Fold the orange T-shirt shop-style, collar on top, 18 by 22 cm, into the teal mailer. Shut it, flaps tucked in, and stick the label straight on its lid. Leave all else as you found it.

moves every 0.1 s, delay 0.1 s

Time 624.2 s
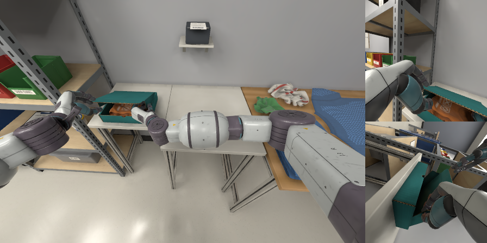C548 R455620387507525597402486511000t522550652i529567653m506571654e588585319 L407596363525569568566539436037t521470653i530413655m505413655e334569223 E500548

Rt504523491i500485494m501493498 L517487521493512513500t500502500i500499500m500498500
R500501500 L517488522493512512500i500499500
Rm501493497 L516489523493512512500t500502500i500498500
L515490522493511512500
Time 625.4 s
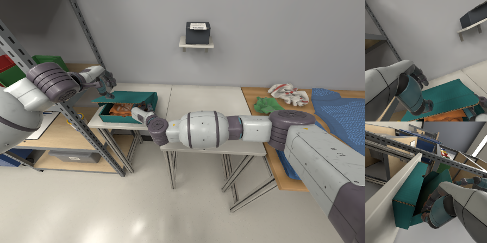C548 R455620387507524597402486511000t522550652i530567653m506570654e588585319 L422590381509592538511537408044t521474653i530409655m505409655e342575252 E500548

L505509505496506507500
L504509504496506506500
L503508504497505505500
L502507502498503503500
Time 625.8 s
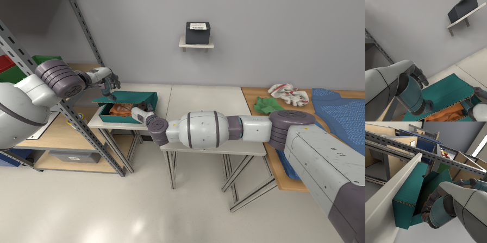C548 R455620387507524597402486511000t522550652i530567653m506570654e588585319 L423594383503595532500532405045t521474653i530409655m505409655e344576257 E500548

L502504501499501502500
hold
hold
Rt504521491i499486494 L499500500500501500500
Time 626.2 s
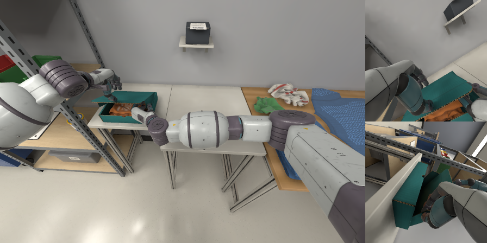C548 R455620387507525597402486511000t522550652i530567653m506570654e588585319 L424595383501595531497531405045t521474653i530409655m505409655e345576258 E500548

Rt502510497i500494498m500497499 L499501499
Rt500499500i501500500m500501500 L499502499500501500500
L500503498500502500500e496494496
R500499499i500501500 Lt500501501e496495496
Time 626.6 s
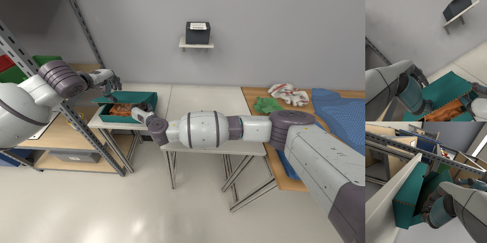C548 R455620387507525597402486511001t522548652i530567654m506571654e588585319 L424596383501595531496531405044t521474653i530409655m505409655e345576258 E500548

R499498497i499500500 L499502499500501500500
R499497494t500501500i499501500m500500499 Lt500502501
R499496491t500497500i500504500m500504500e500497501
R500495488t500493500i500508500m500507500
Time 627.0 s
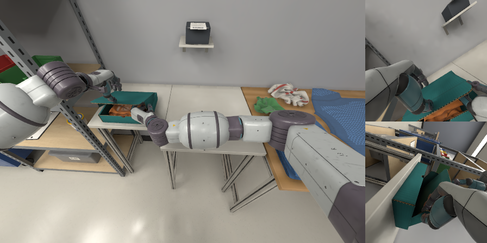C548 R455619385507525597402486511003t522547653i529568654m506572654e589585319 L424596382502595531494531405044t521474654i530409655m505409655e344575257 E500548

R501495486t499491500i500508501 Lt501502500
R502495482t499494501m500503500
R502494479i500503501
R503493478499500500500e504498500
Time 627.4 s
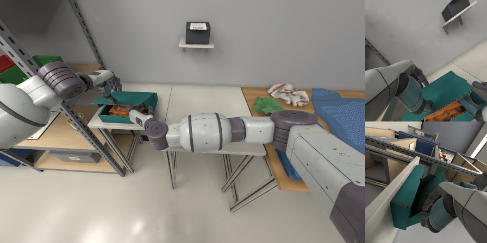C548 R455617379507525597402486511019t521538653i530577654m506579654e590585318 L424596382502595531494531405045t521475653i530409655m505409655e344575257 E500548

R503493478e504496501
R504493482499500500500
R505494485498500500500t500499500i500501500m500501500
R511494490498500500500i500502500
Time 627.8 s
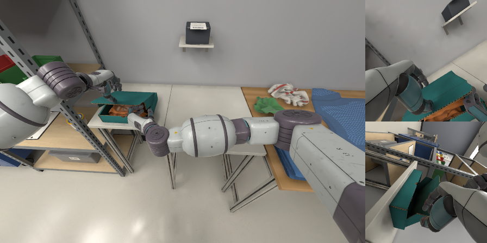C548 R457614371507526596402485511019t521538653i530578655m506579654e592584318 L424596382502595531494531405045t522475653i530409655m505409655e344575257 E500548

R518494494497500500500i500501500
R526494496496500500500t500498500i500502500m500501500
R530492496495500500500i500501500e530484494 Lt500502499
R528493497494500500500t500498500i500502500m500502500e528482494 L501501499
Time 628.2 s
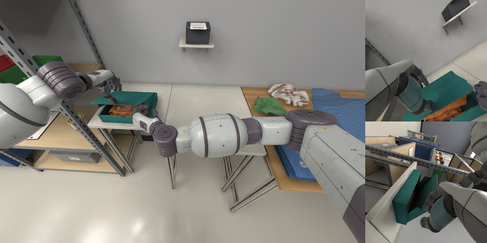C548 R465612368506531595402486511023t521537653i530580655m506580654e599582316 L424596382502595531494531405045t522475653i530409655m505409655e344575257 E500548

R523493500494500500500i500501500m500501500e524482495 L500501498501500500500
R516494505493500500500t500496500i500504500m500504500 L500503498502500500500t500501500
R510494511492499500500t500499500i500501500m500501500 L499505497502500500500
R506492519491499500500t500496500i500504500m500504500 L500506497503500500500
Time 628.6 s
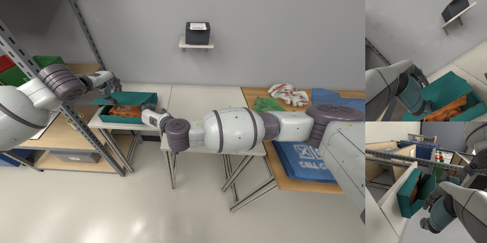C548 R473610368506539592402487512028t521534653i530582655m506583654e609575314 L424597382502595533494533406046t522475652i530409655m505409655e343575256 E500548

R505493527491499500500t501499500i500501500m500501500 L500507496503500500500t499501501
R505492534490499500500t501496500i500504500m500504500e502472508 L499508495504500500500
R504492538489499500500t500499500i500501500m500501500e500468509 L499509495505500500500
R503492541489499501500t500496500i500504500m500504500e497467510 L499510495505500499500
